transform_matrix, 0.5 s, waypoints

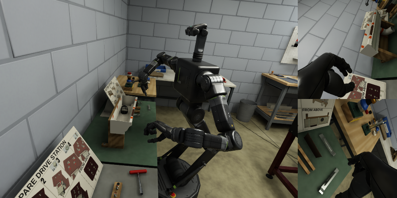R 192 -476 166, -31 16 -94, -5 -99 -15, 57, tips 15 -3 124, 15 96 126, 6 44 74, -10 40 66, -22 39 60. L 416 378 302, 64 -30 -71, -15 85 -50, 22, tips 15 -28 125, 24 -65 126, 6 -65 126, -10 -40 66, -22 -39 59. Base. Camera 637 971 772, -30 -87 -40, -95 28 9
right matrix: 0.949 -0.047 -0.313 0.192 0.002 -0.988 0.155 -0.476 -0.316 -0.148 -0.937 0.166; gripper: 0.057; thumb: 0.015 -0.003 0.124; index: 0.015 0.096 0.126; middle: 0.006 0.044 0.074; ring: -0.010 0.040 0.066; little: -0.022 0.039 0.060
left matrix: -0.751 -0.152 0.642 0.416 -0.428 0.853 -0.298 0.378 -0.503 -0.499 -0.706 0.302; gripper: 0.022; thumb: 0.015 -0.028 0.125; index: 0.024 -0.065 0.126; middle: 0.006 -0.065 0.126; ring: -0.010 -0.040 0.066; little: -0.022 -0.039 0.059
base: 0.000 0.000 0.000

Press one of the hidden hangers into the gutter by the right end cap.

right matrix: 0.851 -0.199 -0.487 0.156 -0.170 -0.980 0.102 -0.479 -0.498 -0.004 -0.867 0.073; thumb: 0.015 -0.003 0.125; index: 0.014 0.096 0.126; middle: 0.006 0.044 0.075; little: -0.021 0.039 0.059
left matrix: -0.752 -0.152 0.642 0.417 -0.428 0.853 -0.300 0.378 -0.501 -0.500 -0.706 0.302; index: 0.024 -0.066 0.125; ring: -0.010 -0.040 0.065; little: -0.021 -0.039 0.059
